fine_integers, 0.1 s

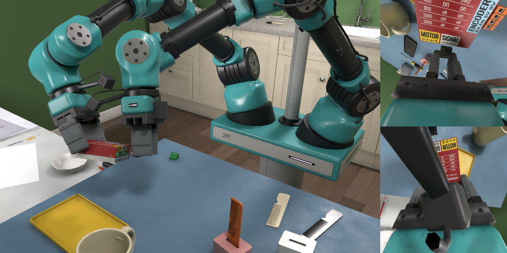R 789 -106 130, 11 59 -80, 86 36 38, 66. L 735 4 132, 28 30 -91, -86 -35 -38, 19. Camera 1186 463 478, -72 -55 -42, -61 79 1
78867,-10614,13044,-14203,-23969,-8712,6587,73536,369,13216,-22897,14761,-1036,1941

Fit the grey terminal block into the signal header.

78859,-10623,13108,-14197,-23946,-8733,5589,73627,251,13268,-22898,14761,-1032,38
